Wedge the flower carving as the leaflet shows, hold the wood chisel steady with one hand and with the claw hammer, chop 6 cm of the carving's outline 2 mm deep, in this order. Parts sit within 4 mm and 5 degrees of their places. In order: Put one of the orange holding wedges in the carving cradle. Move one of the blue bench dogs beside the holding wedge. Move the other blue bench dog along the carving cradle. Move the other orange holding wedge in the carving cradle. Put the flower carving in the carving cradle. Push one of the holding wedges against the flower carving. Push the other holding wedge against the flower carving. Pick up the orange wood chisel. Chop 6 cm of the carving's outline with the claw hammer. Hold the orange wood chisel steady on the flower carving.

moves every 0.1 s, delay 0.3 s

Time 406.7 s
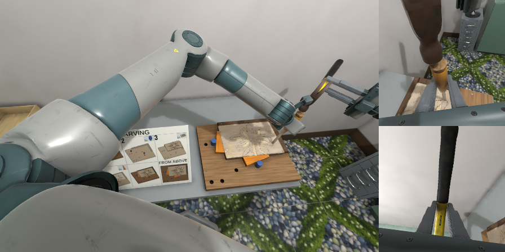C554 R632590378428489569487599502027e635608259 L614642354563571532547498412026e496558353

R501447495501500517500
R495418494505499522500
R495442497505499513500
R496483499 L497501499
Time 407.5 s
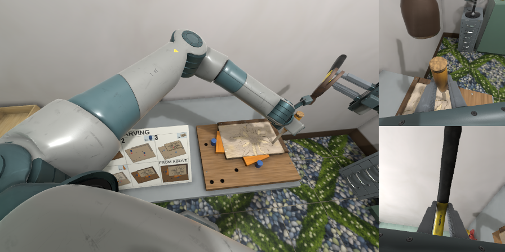C554 R632591378428490568489599503027e636607260 L614641354563571532547498412026e497558353

hold
hold
R498497499499500502500
R498497499
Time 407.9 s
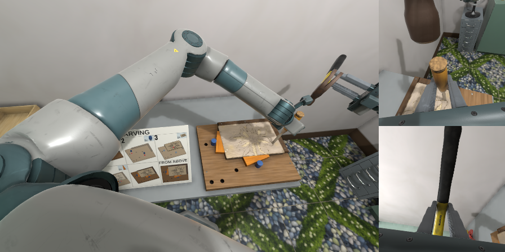C554 R632592378428490568489599503027e635607260 L614641354563571532547498412026e496558353

hold
hold
R496484498500500505500
R495487498
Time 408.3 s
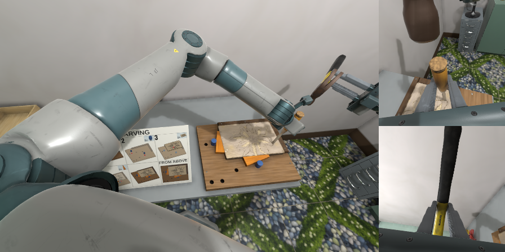C554 R632592378428490568488599502027e635607260 L614641354563571532547498412026e496558353

R498552499496500485500
R504612499492500466500
R503553497496500484500e500497503
R499444495502500517500e498500502
R493404494507499527500e497503502
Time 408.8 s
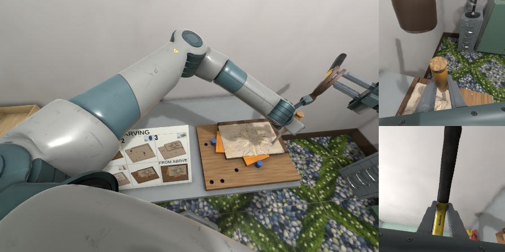C554 R632603378427500569501600501027e636608259 L614641354563571532547498412026e497558353

R493433498506499517500e497500506
R497540501498499486500e499495508
R504615502493500464500e499495508
R504555499496500483500
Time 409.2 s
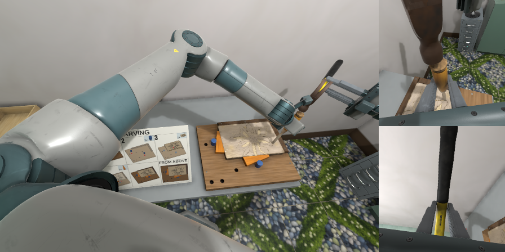C554 R632590377428489569486599502026e635608259 L614642354563571532547498412026e496558353

R500445495501500518500
R493404493506499527500
R492432497506499517500
R497539500499499487500
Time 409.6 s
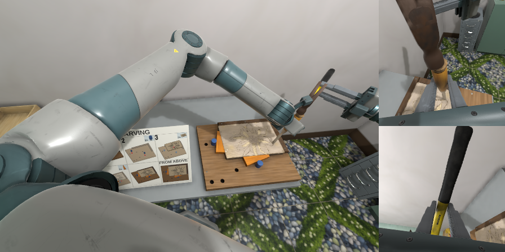C554 R633608378428504569503600497030e635608259 L614641354563571532547498412026e497558353

R503615502494499465500
R504556499497500483500e499496505
R500445495502500518500e498500502
R492404493506499526500e498502501
